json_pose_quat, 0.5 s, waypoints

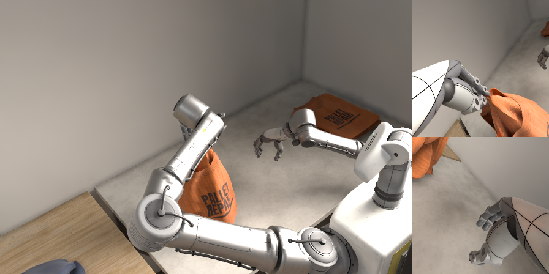R 648 -164 111, 12 7 -99, 85 50 14, 53, tips 13 16 134, 25 86 135, 6 86 135, -11 86 131. L 618 189 407, 12 -6 -99, -89 43 -13, 0, tips 19 -50 132, 29 -61 138, 5 -45 131, -11 -51 131. Base. Camera -292 746 1195, 67 -44 -60, -60 -80 -8
{"right": {"position": [0.648, -0.164, 0.111], "rotation": [0.032, 0.494, 0.867, 0.061], "gripper": 0.053, "thumb": [0.013, 0.016, 0.134], "index": [0.025, 0.086, 0.135], "middle": [0.006, 0.086, 0.135], "ring": [-0.011, 0.086, 0.131]}, "left": {"position": [0.618, 0.189, 0.407], "rotation": [0.034, -0.529, 0.846, -0.057], "gripper": 0.000, "thumb": [0.019, -0.050, 0.132], "index": [0.029, -0.061, 0.138], "middle": [0.005, -0.045, 0.131], "ring": [-0.011, -0.051, 0.131]}, "base": [0.000, 0.000, 0.000]}

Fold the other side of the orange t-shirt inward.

{"right": {"position": [0.647, -0.164, 0.111], "middle": [0.006, 0.087, 0.135]}, "left": {"position": [0.616, 0.192, 0.417], "rotation": [0.035, -0.541, 0.839, -0.057], "thumb": [0.023, -0.082, 0.113], "index": [0.019, -0.030, 0.124], "middle": [0.005, -0.042, 0.129]}, "base": [0.000, 0.001, 0.001]}
